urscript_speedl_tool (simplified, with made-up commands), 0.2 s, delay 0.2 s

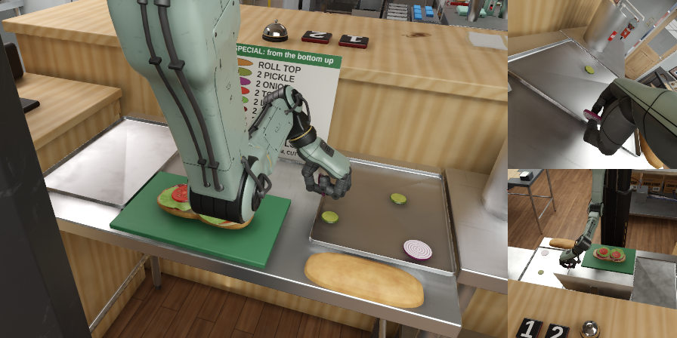R 198 589 797, 0 100 0, 95 1 -31, 0, tips 22 41 129, 25 63 131, 8 53 85, -13 49 76. Base. Camera 609, 2 54 84, 100 -4 0

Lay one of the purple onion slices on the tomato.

speedl(in_tool([-0.005, -0.014, -0.070, -0.04, 0.00, -0.47]), a=5)
rq_move(255)
set_thumb([0.000, 0.000, 0.000])
set_index([0.000, 0.000, 0.000])
set_middle([0.000, 0.000, 0.000])
set_ring([0.000, 0.000, 0.000])
set_base([0.000, 0.000, 0.00])
